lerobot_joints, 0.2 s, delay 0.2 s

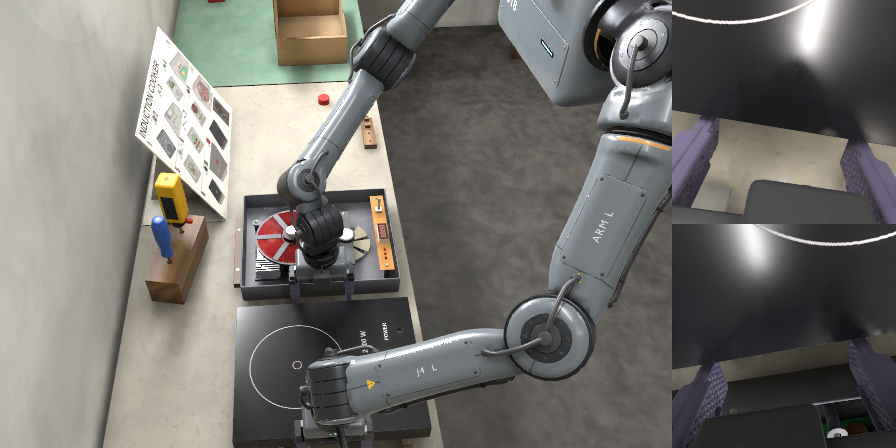R joints 36 0 -66 50 -58 -50 29, 413 16 832, 0 0 -100, 99 -12 0, 94. L joints 32 37 -54 61 -60 -34 -7, 449 334 831, -1 0 -100, -99 11 1, 94. Torso joints 633. Base. Camera 536 810 1900, -13 -67 -73, -98 19 0
{"right_j1.pos": 36.0, "right_j2.pos": 0.1, "right_j3.pos": -65.6, "right_j4.pos": 49.8, "right_j5.pos": -58.0, "right_j6.pos": -50.3, "right_j7.pos": 28.6, "right_grip.pos": 100, "left_j1.pos": 31.6, "left_j2.pos": 36.5, "left_j3.pos": -53.5, "left_j4.pos": 60.7, "left_j5.pos": -60.3, "left_j6.pos": -33.5, "left_j7.pos": -6.6, "left_grip.pos": 100, "t1.pos": 633.4, "forward.pos": 0.0, "left.pos": 0.0, "turn_left.pos": 0.0}

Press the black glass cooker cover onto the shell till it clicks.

{"right_j1.pos": 36.8, "right_j2.pos": -3.4, "right_j3.pos": -66.6, "right_j4.pos": 44.6, "right_j5.pos": -54.8, "right_j6.pos": -49.3, "right_j7.pos": 26.2, "right_grip.pos": 100, "left_j1.pos": 31.0, "left_j2.pos": 35.1, "left_j3.pos": -54.1, "left_j4.pos": 60.9, "left_j5.pos": -58.7, "left_j6.pos": -34.5, "left_j7.pos": -6.2, "left_grip.pos": 100, "t1.pos": 633.3, "forward.pos": 0.0, "left.pos": -0.1, "turn_left.pos": 0.0}
